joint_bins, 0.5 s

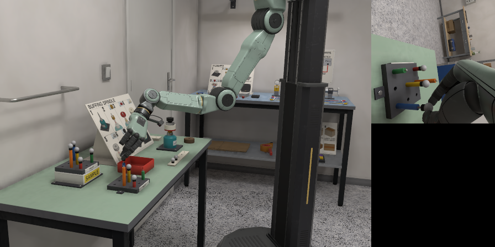R joints -10 27 72 36 -63 -99, 747 227 109, 59 2 -81, -2 100 1, 4, tips 20 40 148, 21 73 150, 9 54 78, -14 51 69. Torso joints 690. Base. Camera 831 1620 523, -22 -95 -21, -97 22 2

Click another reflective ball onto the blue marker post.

128 128 123 129 131 125 0 128 128 128 128 128 128 128 128 128 128 128 128 128 128 128 128
